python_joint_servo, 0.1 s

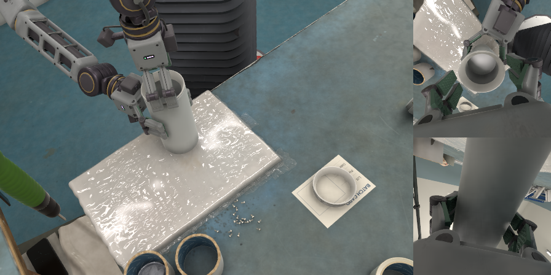R joints 59 48 -85 104 -148 -15 -147, 596 27 112, 41 91 1, -91 41 1, 89. L joints 123 16 -120 83 125 -77 163, 593 20 205, -1 0 -100, -95 -32 1, 99. Torso joints 242. Camera 1044 241 742, -52 -18 -84, -14 98 -12
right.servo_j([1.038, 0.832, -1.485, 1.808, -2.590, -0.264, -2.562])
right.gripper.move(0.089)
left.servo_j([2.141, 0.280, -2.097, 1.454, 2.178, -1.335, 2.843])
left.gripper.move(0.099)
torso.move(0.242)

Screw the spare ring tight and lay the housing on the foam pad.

right.servo_j([1.039, 0.832, -1.485, 1.808, -2.590, -0.265, -2.561])
right.gripper.move(0.079)
left.servo_j([2.145, 0.280, -2.098, 1.459, 2.173, -1.332, 2.850])
left.gripper.move(0.080)
